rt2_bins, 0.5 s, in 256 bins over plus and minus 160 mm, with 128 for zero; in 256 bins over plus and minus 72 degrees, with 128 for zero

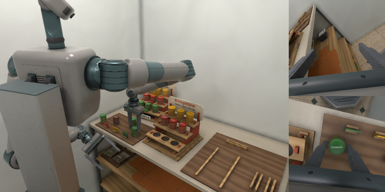R 450 -129 949, -1 1 -100, 27 96 0, 58. L 209 -79 869, -15 -89 -44, -78 38 -50, 128. Base. Camera -537 -611 1629, 85 35 -38, 37 -93 -2

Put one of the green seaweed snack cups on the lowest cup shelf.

0 128 128 132 127 128 128 169 128 128 128 128 128 128 0 128 128 128
